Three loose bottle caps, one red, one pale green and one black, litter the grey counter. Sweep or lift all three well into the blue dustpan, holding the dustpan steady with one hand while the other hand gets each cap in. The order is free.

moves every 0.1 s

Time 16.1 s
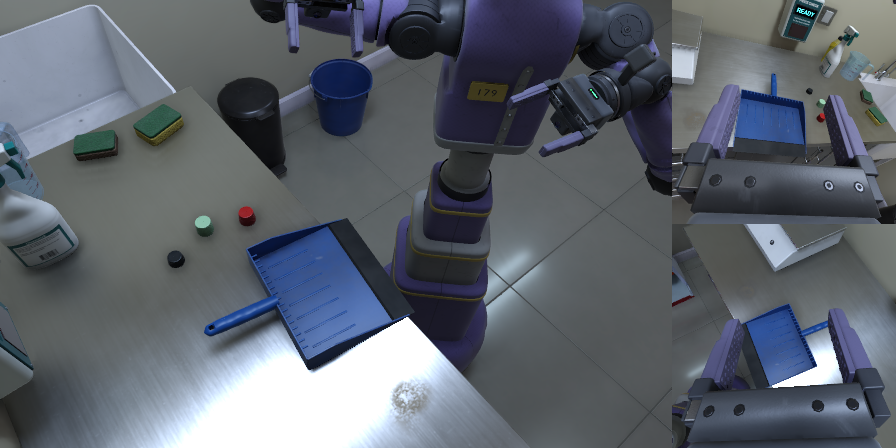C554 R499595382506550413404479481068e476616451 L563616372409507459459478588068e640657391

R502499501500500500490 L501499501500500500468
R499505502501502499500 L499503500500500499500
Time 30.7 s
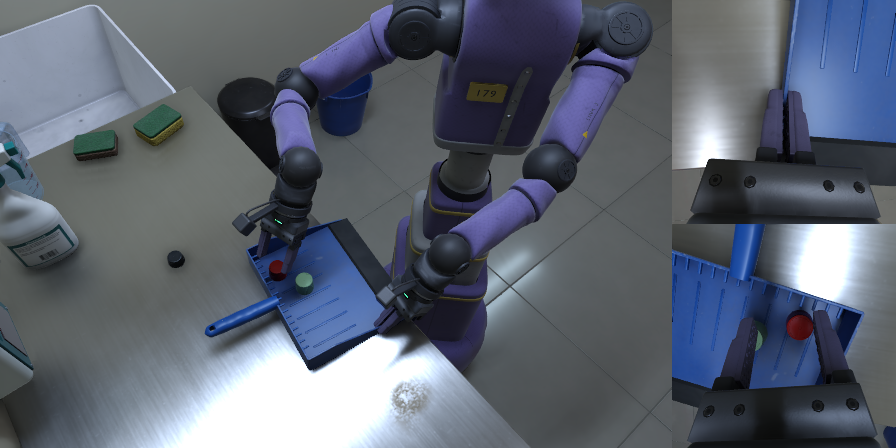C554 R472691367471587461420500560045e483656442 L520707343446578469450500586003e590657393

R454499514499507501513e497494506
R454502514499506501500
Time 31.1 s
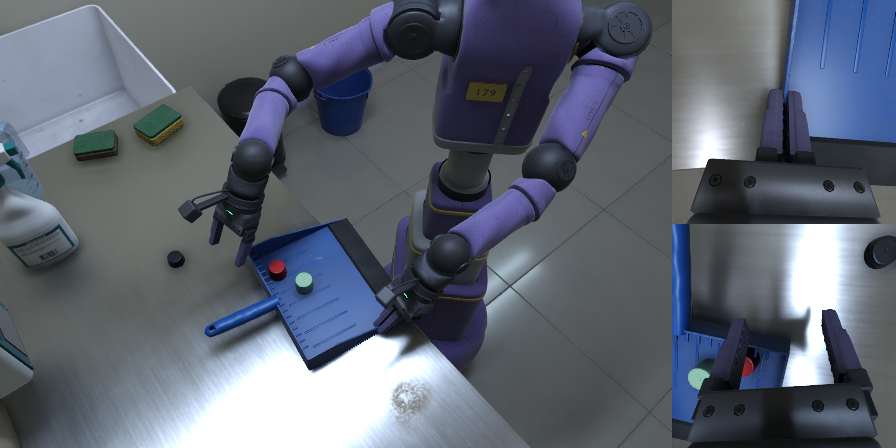C554 R451692372467587463426501567058e481653445 L520707343446578469450500586003e589657393

R455502514499507502500
R460503513500506501500
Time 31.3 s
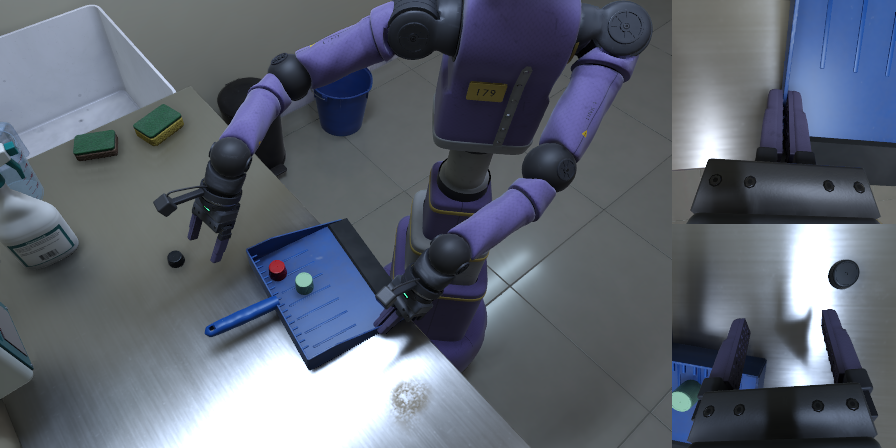C554 R440692374465586464430501571058e481652444 L520707343446578469450500586003e590657393

R466505512500505501500
R474506509500504502500
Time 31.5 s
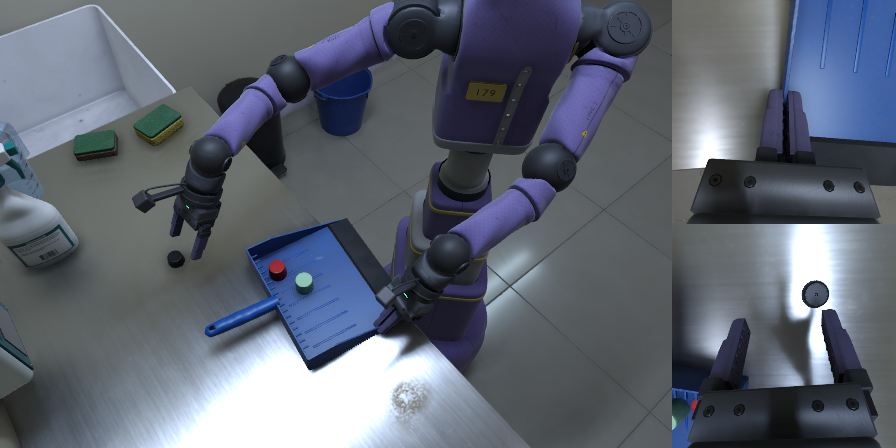C554 R432693377463586465432501574058e481651441 L520707343446578469450500586003e590657393

R483507507500503502500
R493505505
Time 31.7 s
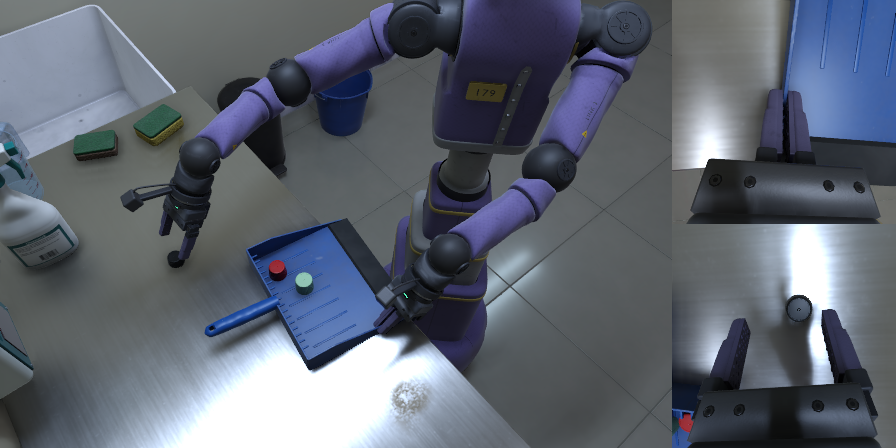C554 R427695378462586466434501575058e481651439 L520707343446578469450500586003e590657393

hold
hold
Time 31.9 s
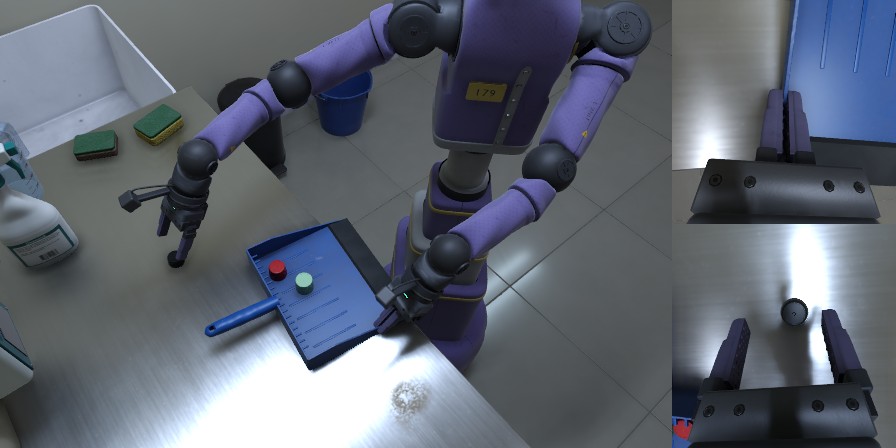C554 R426696378461586466434500575058e481651438 L520707343446578469450500586003e590657393

hold
hold
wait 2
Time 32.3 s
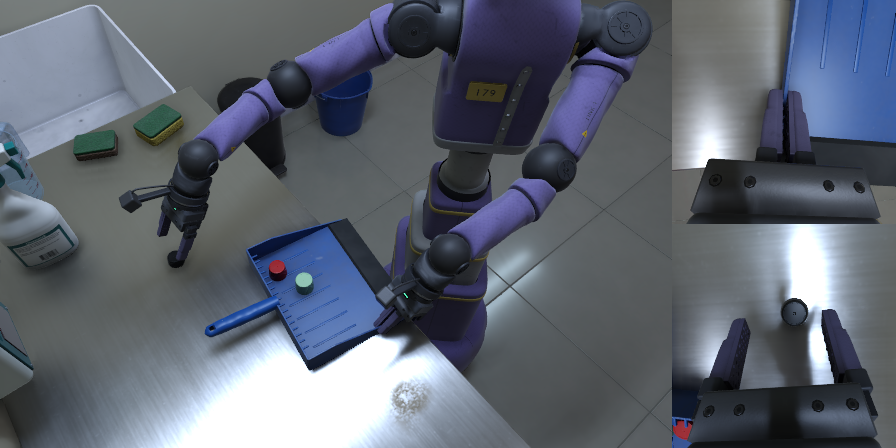C554 R426696378461586466434500575058e481651438 L520707343446578469450500586003e590657393

hold
R500505504
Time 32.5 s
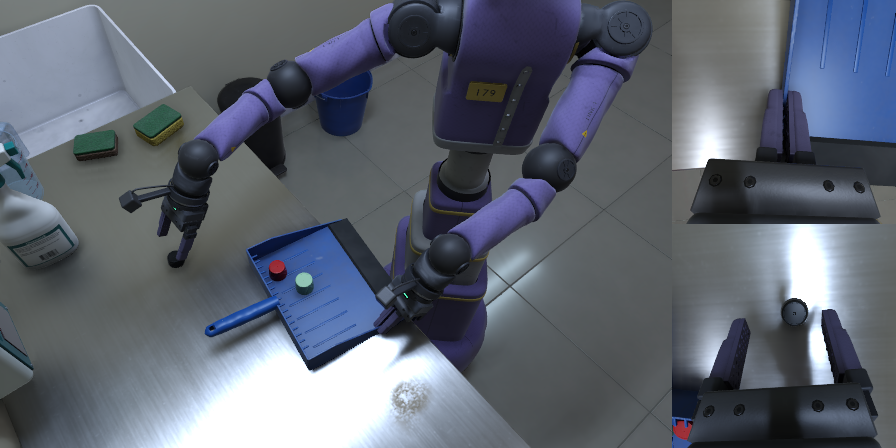C554 R426696378461586466434500575058e481651438 L520707343446578469450500586003e590657393

R497513505500501499500
R497519504501501499500
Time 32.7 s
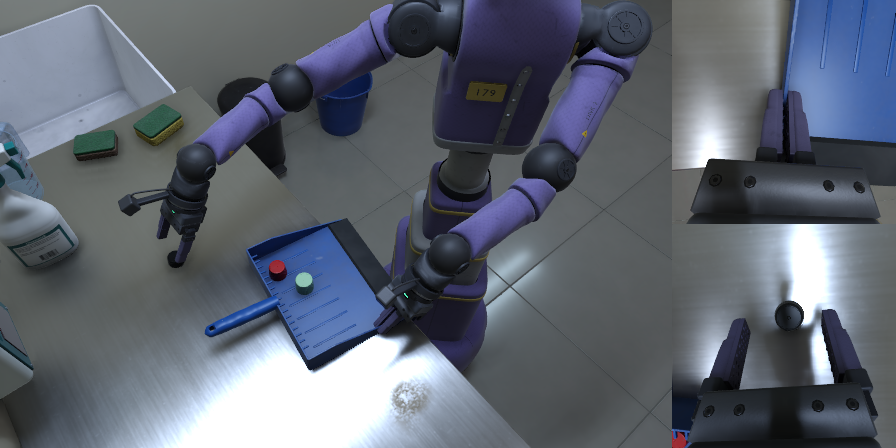C554 R425700379462586467435501576058e482652437 L520707343446578469450500586003e590657393

R499521503501500499500
R502517502
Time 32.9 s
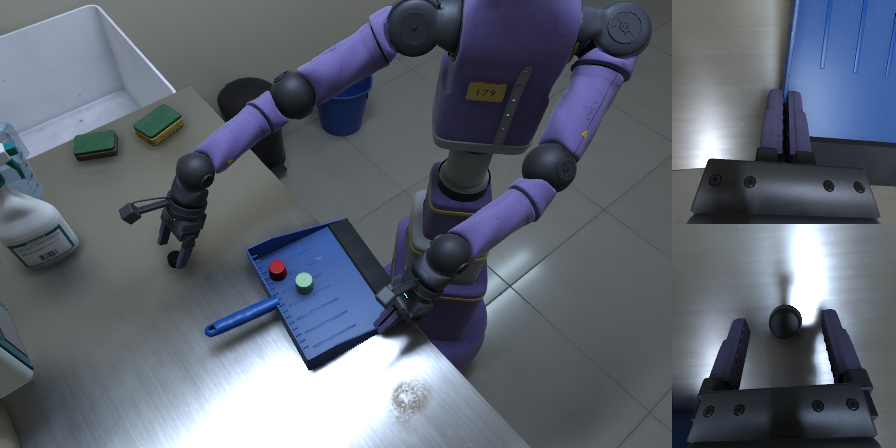C554 R424705379462587467435500576058e483653433 L520707343446578469450500586003e590657393

R504511502500500500460
R503506503500500500460
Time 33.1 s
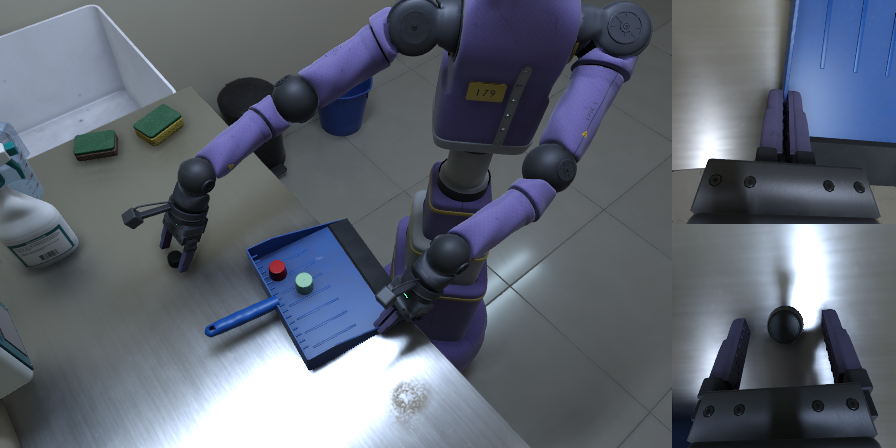C554 R424708379463587467435500576058e484654431 L520707343446578469450500586003e590657393

R503502503500500500460
hold
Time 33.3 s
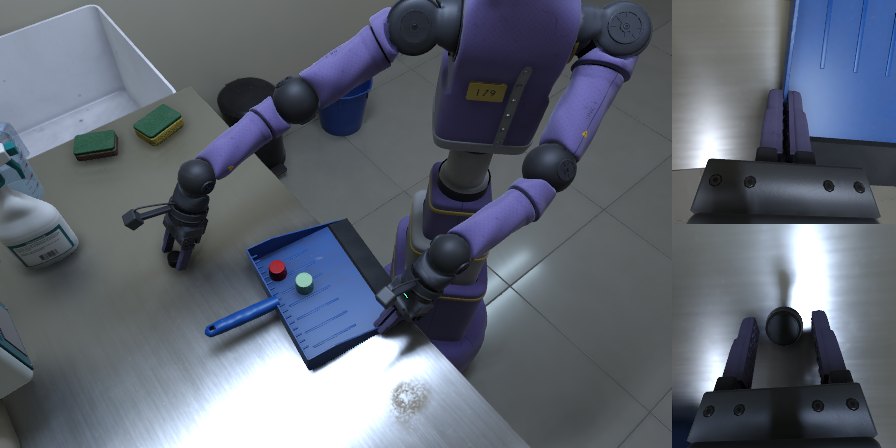C554 R424708379463587467435500576035e484654430 L520707343446578469450500586003e590657393

R503498502500501501460
R503498502500501501470
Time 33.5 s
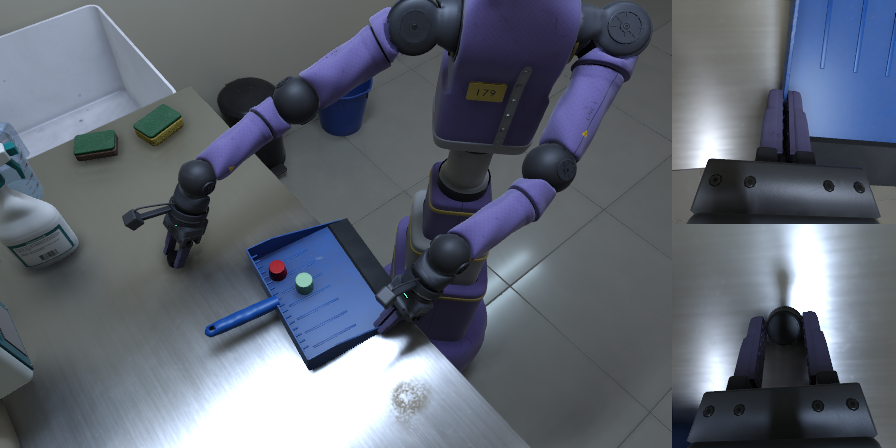C554 R424708378462587468435500576029e484654430 L520707343446578469450500586003e590657393

R504498503500500500500
hold
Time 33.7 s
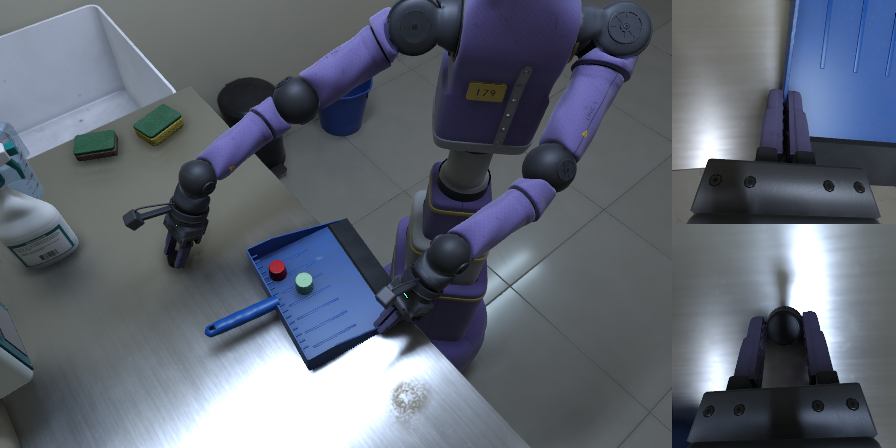C554 R424708379462587468435500576029e484654430 L520707343446578469450500586003e590657393

hold
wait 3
R504497503
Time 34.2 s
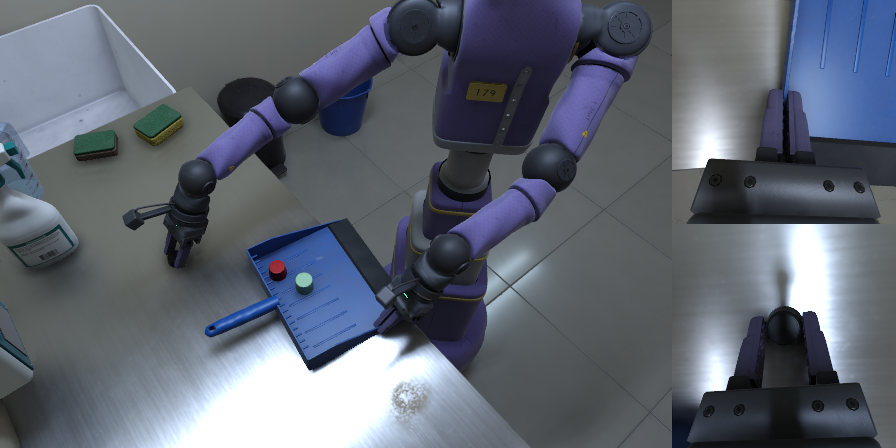C554 R424708379462587468435500576029e484654431 L520707343446578469450500586003e590657393

hold
hold
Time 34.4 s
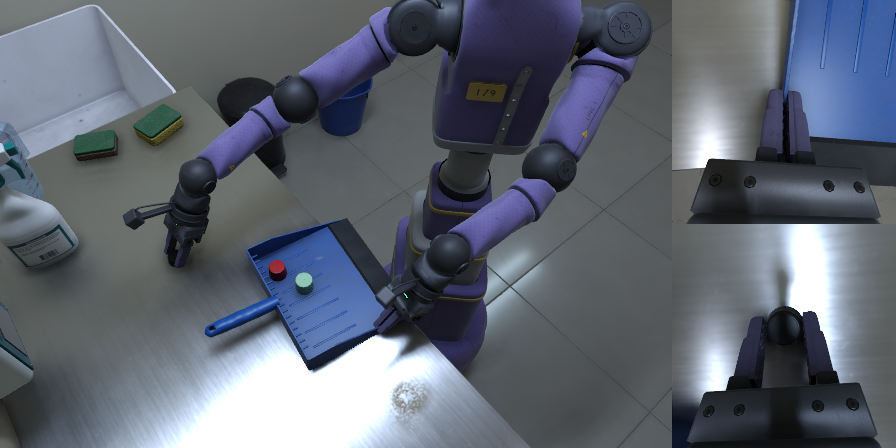C554 R424708379462587468435500576029e484654431 L520707343446578469450500586003e590657393

hold
R505488501499499500500
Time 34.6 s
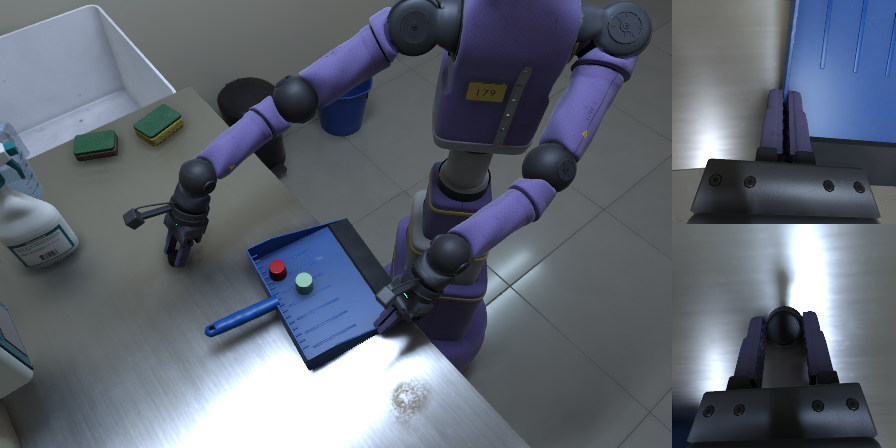C554 R424708379462587468435500576029e484654431 L520707343446578469450500586003e590657393

R507477500499497500500
R515468497500496500500
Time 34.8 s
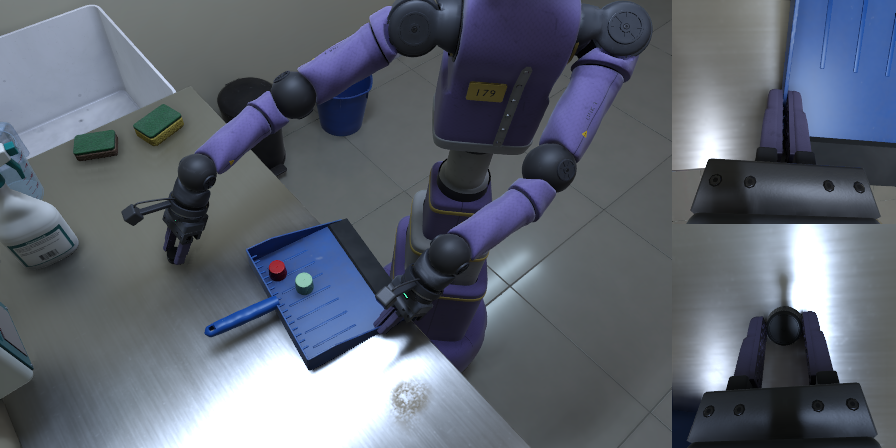C554 R425704378463587466433501575029e483653434 L520707343446578469450500586003e590657393

R527465492500495500500e495496516
R538472487500494500500
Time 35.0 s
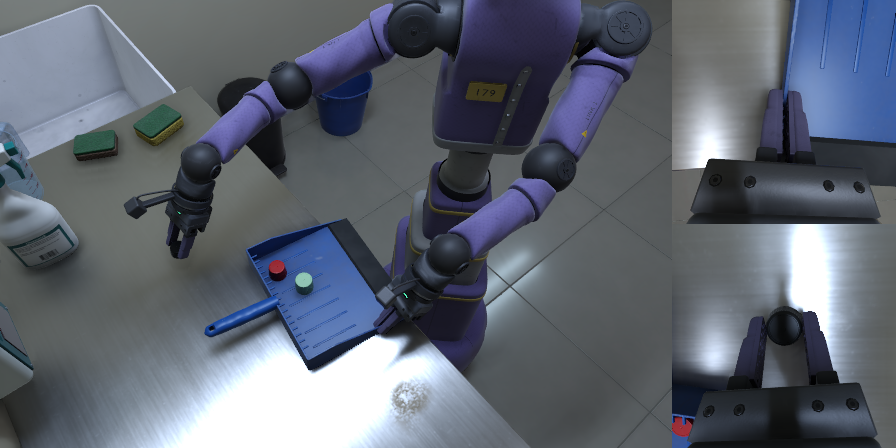C554 R430696376464587465431500572029e481652439 L520707343446578469450500586003e590657393

R545481483500493500500
R549489481500493500500
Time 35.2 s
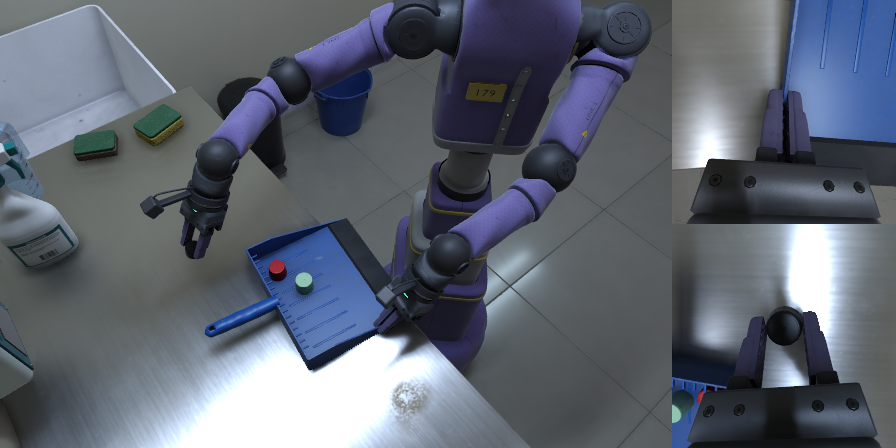C554 R440692373465586464427500569029e481652441 L520707343446578469450500586003e590657393

R550494481500494499500
R550495480500494499500
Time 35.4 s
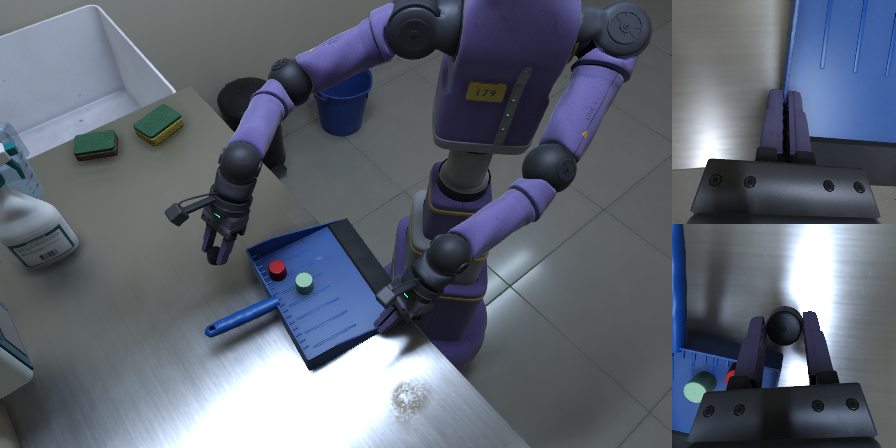C554 R451691368467587462424499565029e482653441 L520707343446578469450500586003e590657393

R550495480499493499500
R550496480499493499500
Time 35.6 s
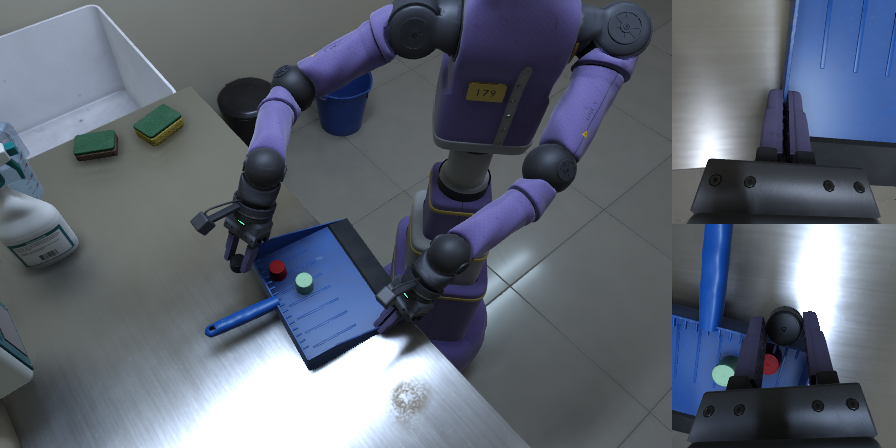C554 R462690364469587461421500561029e483655439 L520707343446578469450500586003e590657393

R548500480500493500500
R544511481500493500500
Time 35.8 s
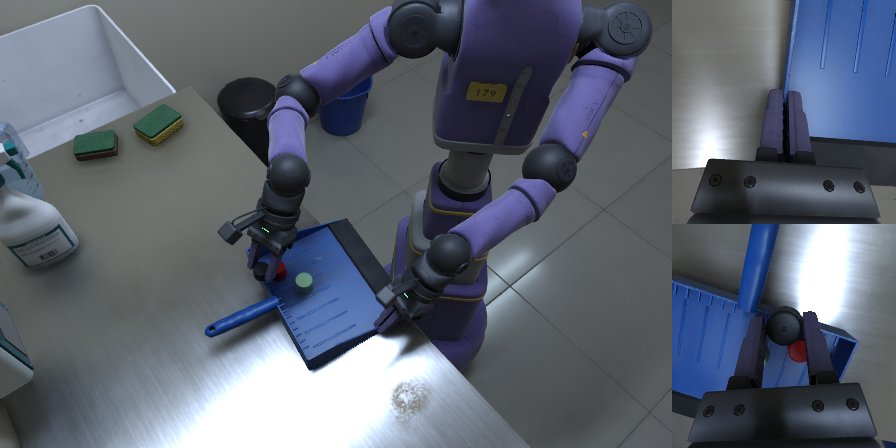C554 R472690359471587459418500557029e485658435 L520707343446578469450500586003e590657393

R539521484499494500500
R527528490499495500500
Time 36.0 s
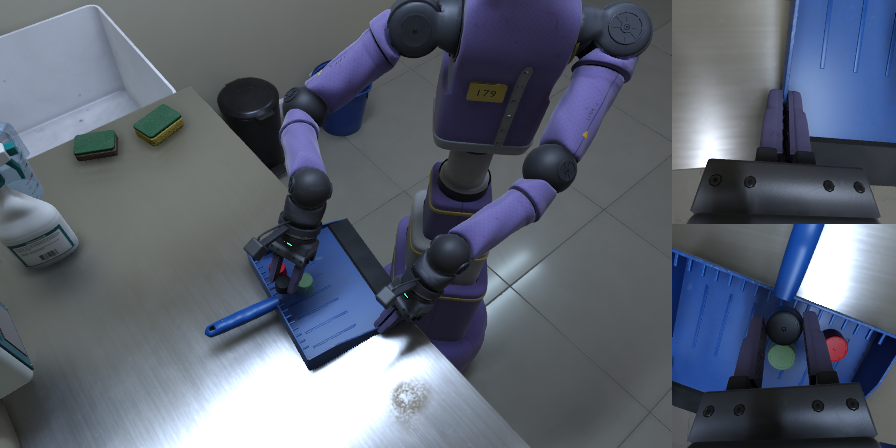C554 R481695356473586458415500553029e489662432 L520707343446578469450500586003e590657393

R514530495500495500500
R506524499
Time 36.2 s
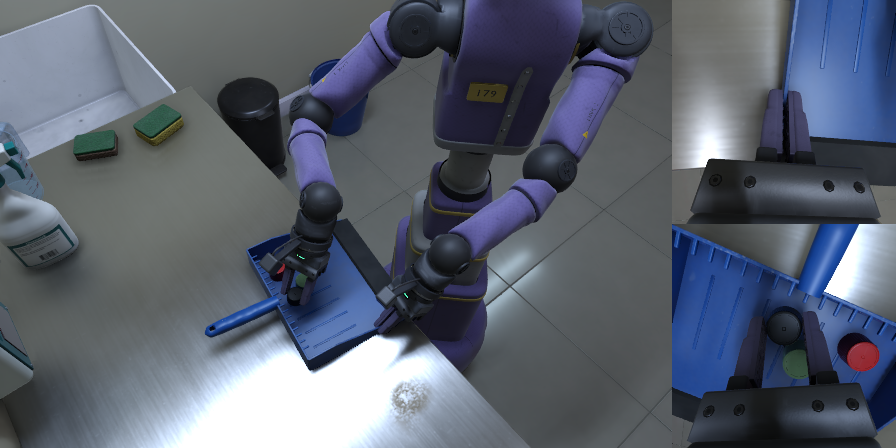C554 R484702354475587457413500550029e491664431 L520707343446578469450500586003e590657393

R503516501500498500500
R502509501
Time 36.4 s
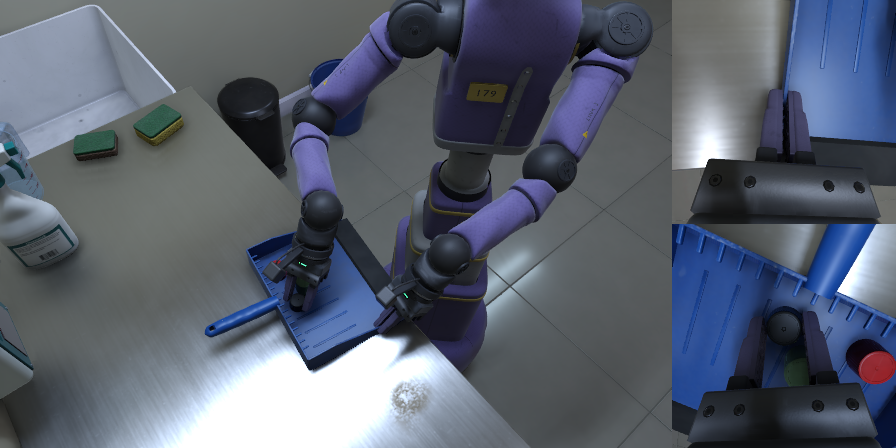C554 R484706354475587456413500549029e492665431 L520707343446578469450500586003e590657393

R501503501500500500516
R501500502
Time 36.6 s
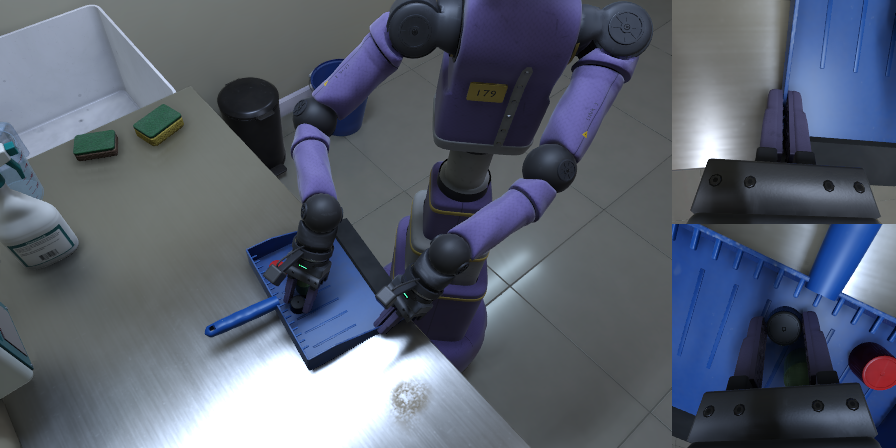C554 R484707354475587456413500549029e492666431 L520707343446578469450500586003e590657393

hold
hold
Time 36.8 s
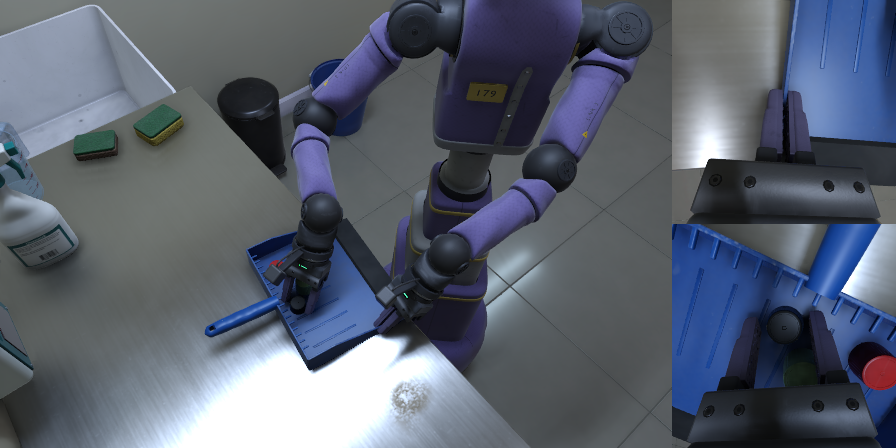C554 R484707354475587457413500549044e492666431 L520707343446578469450500586003e590657393

hold
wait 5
R500499500
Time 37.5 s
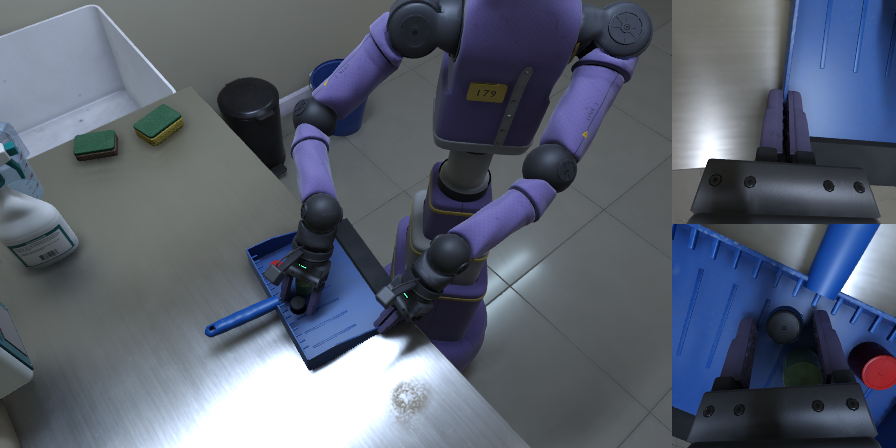C554 R484707354475587457413500549045e492666431 L520707343446578469450500586003e590657393

hold
hold
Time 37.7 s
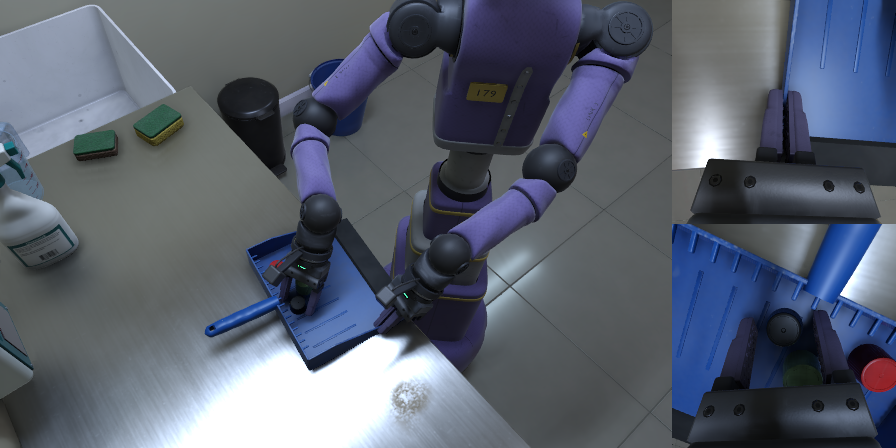C554 R484707354475587457413500549045e492666431 L520707343446578469450500586003e590657393

R501494501
R501487502 L503498503500500500533
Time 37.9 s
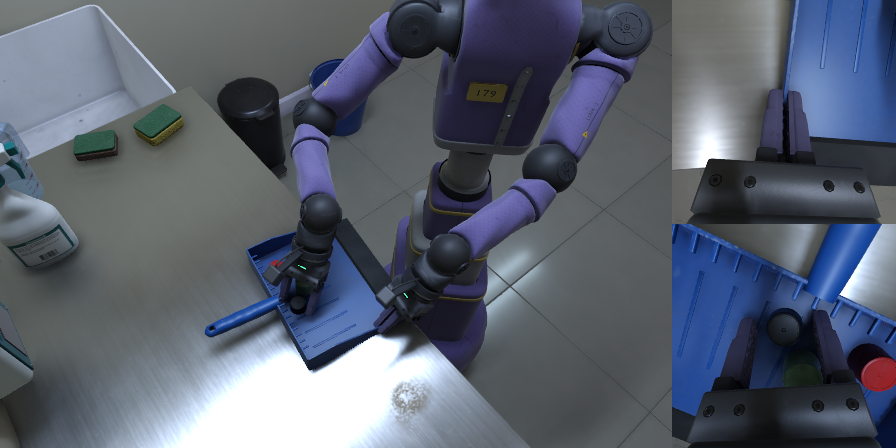C554 R484706354475587457413500549045e492665431 L520707343446578469450500586003e590657393

R501481502
R501477502
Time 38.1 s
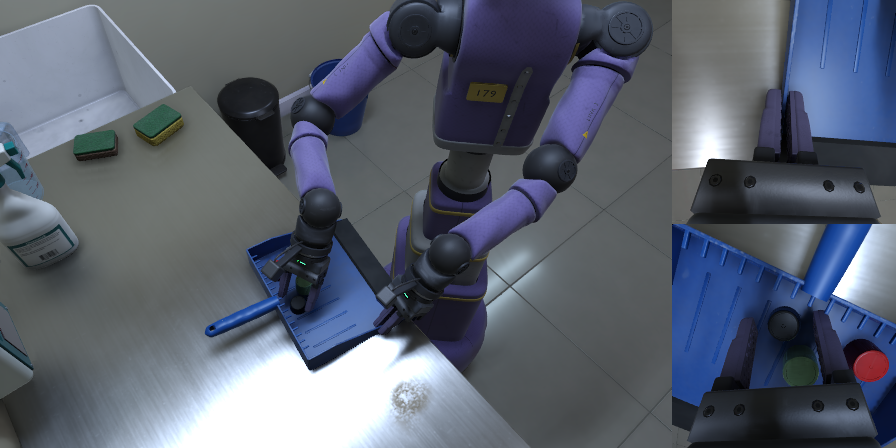C554 R484702354475587457413500549045e491664431 L520707343446578469450500586013e590658393

R501473504e496495498
R501470507e495494499 L502497503
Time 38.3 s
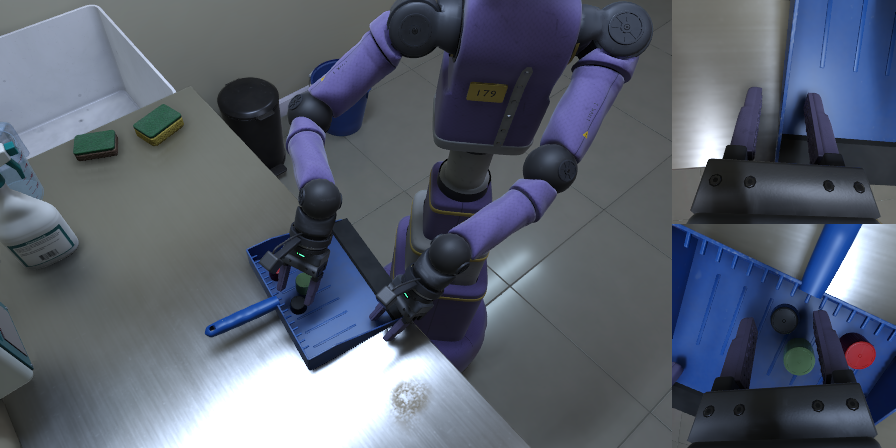C554 R484696354475587456413500549045e490663431 L520707343446578469450500586036e590658393

R502472509 L502489503
R501475510 L503479503
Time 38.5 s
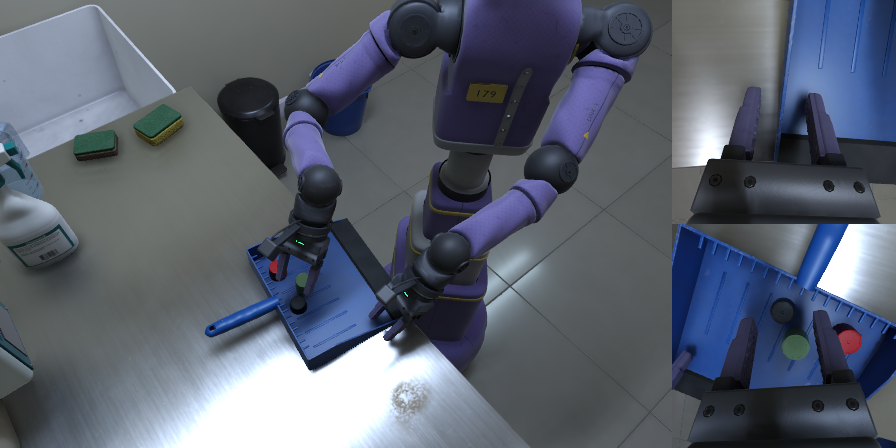C554 R484690356475587456413500549045e488661432 L520705343446578469450500586036e591658392

R501479511 L506469503
R501482511 L509463505
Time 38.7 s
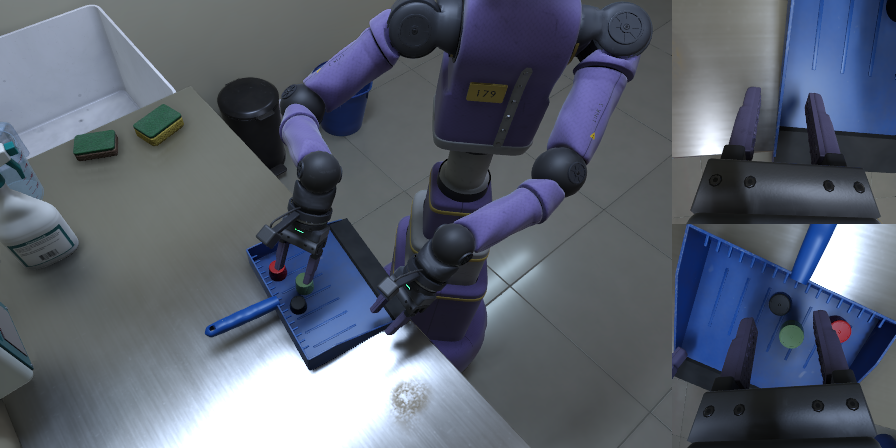C554 R484686358475587456413500549045e486659433 L521699344446578469450500586036e594657390

R502485510 L514465508
R502489508 L518471509
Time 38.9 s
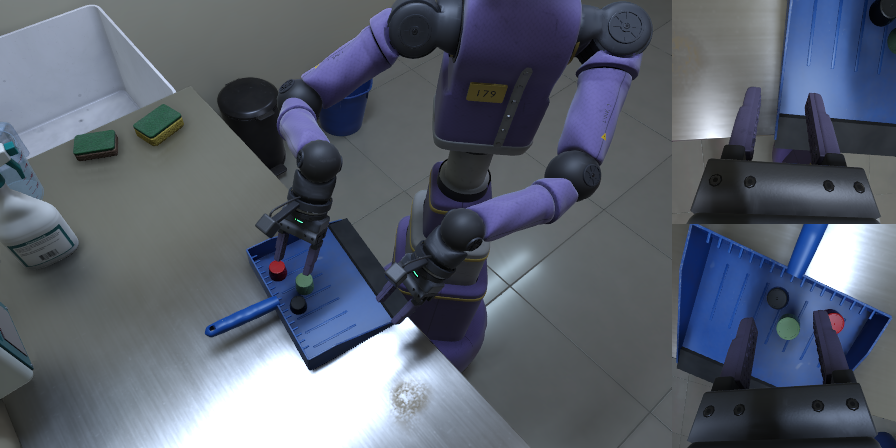C554 R484682360475587456413500549045e485658434 L524691345446578469450500586036e599657388

R501494506 L518478509
L515485508
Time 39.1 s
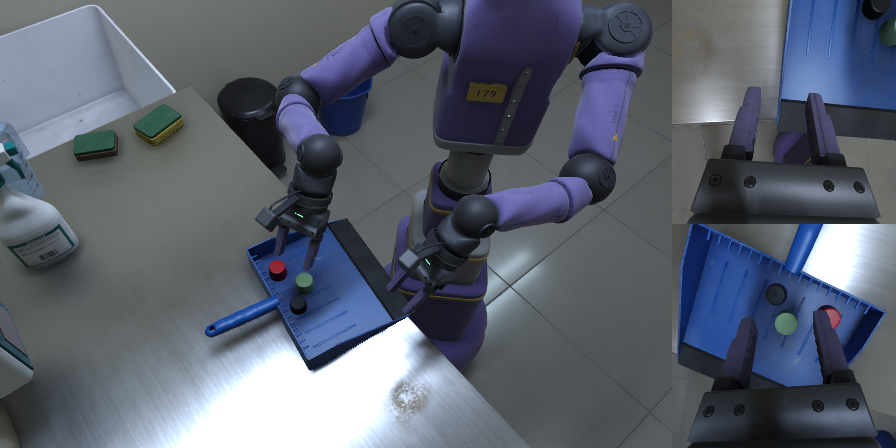C554 R484681361475587457413500549045e485657435 L528686347446578468450500586036e604657386

R501499501 L509493505500500500500
L504498503
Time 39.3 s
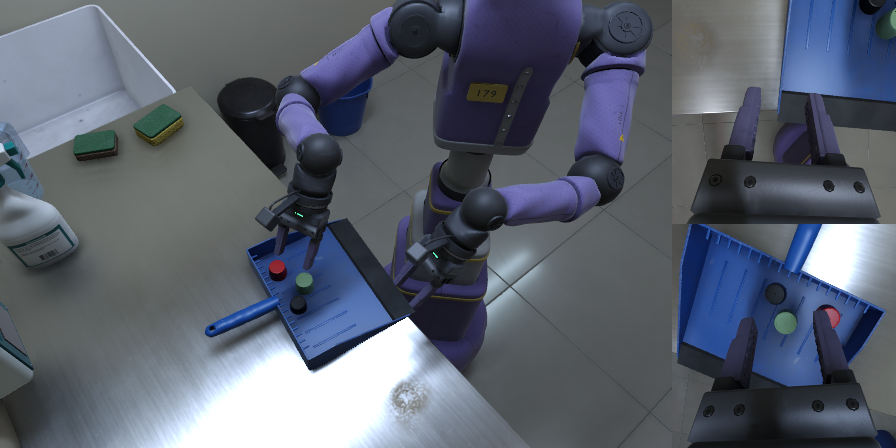C554 R484681361475587457413500549045e485657435 L530684348446578468450500586036e606657386

hold
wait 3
L501500501
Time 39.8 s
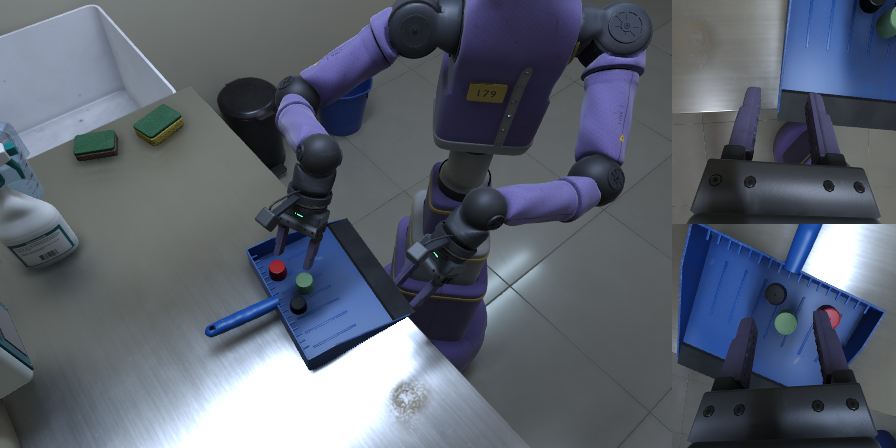C554 R484681361475587457413500549045e485657435 L530684348446578469450500586036e606657386

L501500500
hold
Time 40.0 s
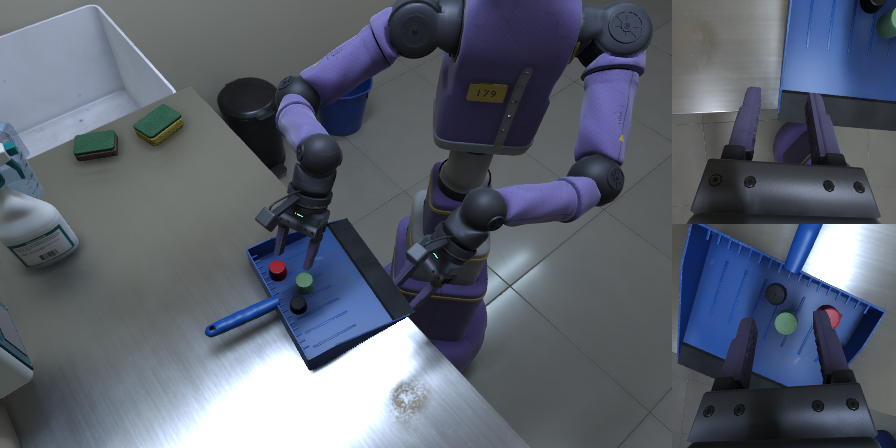C554 R484681361475587457413500549045e485657435 L529685348446578469450500586036e606657386

L501499501
hold
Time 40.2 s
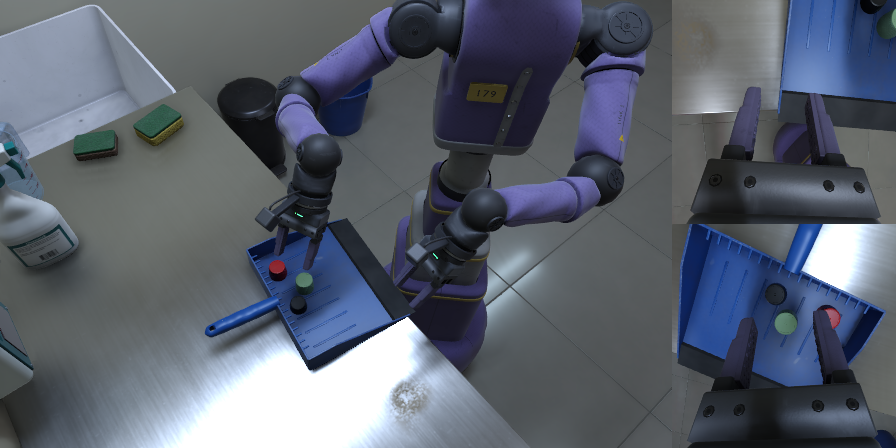C554 R484681361475587457413500549045e485657435 L529685348446578469450500586036e606657386

hold
hold
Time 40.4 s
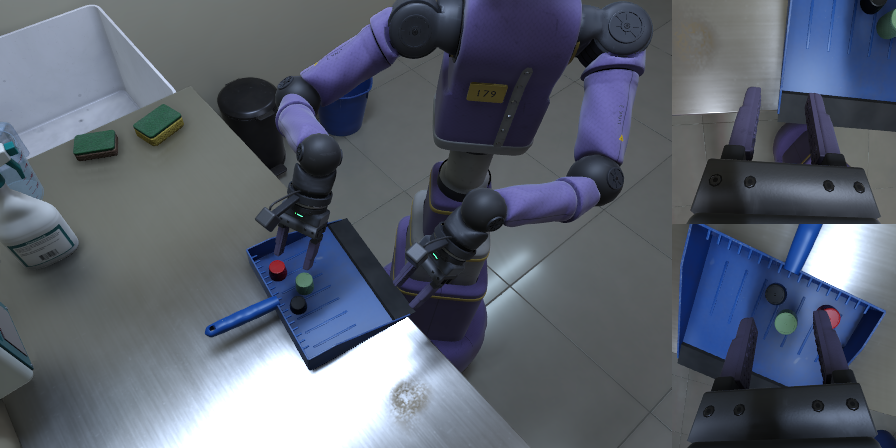C554 R484681361475587457413500549045e485657435 L529685348446578469450500586036e606657386

hold
hold
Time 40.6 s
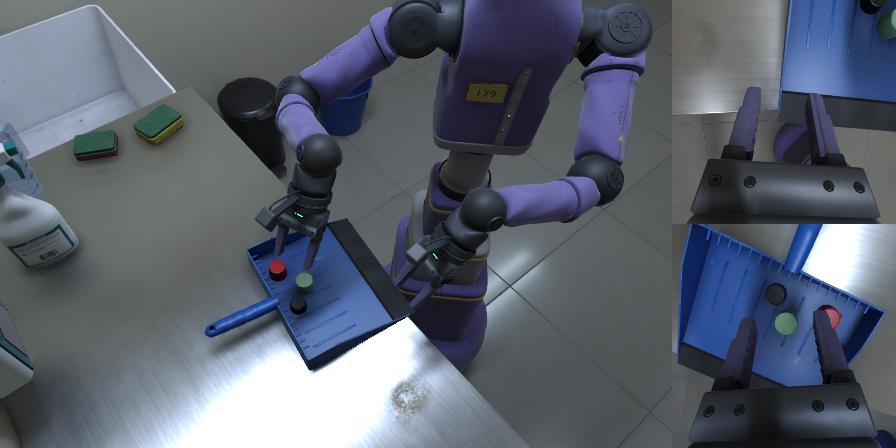C554 R484681361475587457413500549045e485657435 L529685348446578469450500586036e606657386

hold
hold
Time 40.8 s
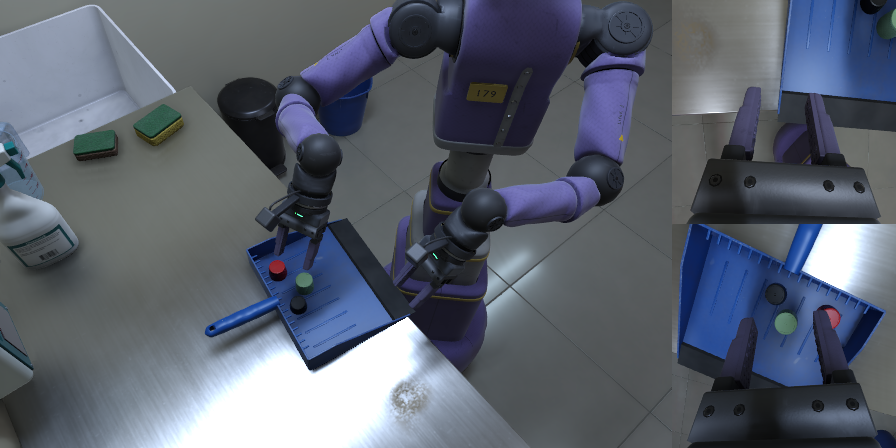C554 R484681361475587457413500549045e485657435 L529685348446578469450500586036e606657386

done
